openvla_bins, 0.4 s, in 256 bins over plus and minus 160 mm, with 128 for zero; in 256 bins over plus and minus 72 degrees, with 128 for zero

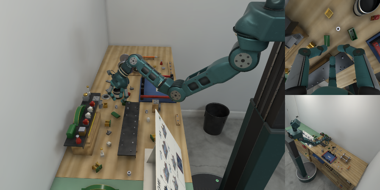R -129 16 1249, -10 79 61, 96 -9 28, 34, tips 0 -25 152, 22 12 153, -22 13 152. Base. Camera 854, 1 -81 -58

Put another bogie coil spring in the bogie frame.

109 131 177 129 125 128 58 128 128 128 128 128 128 128 128 128 128 128 128
